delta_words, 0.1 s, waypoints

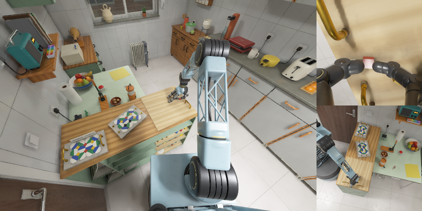R 224 885 783, 0 100 0, -99 0 -16, 13, tips 0 -21 158, 30 118 163, 0 16 160, -30 115 165. Base. Camera 908, 0 79 62, 100 0 0

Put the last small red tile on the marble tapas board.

R left 1 away 1 cw 1 close 13t500502499i500500499m500497499r500497501
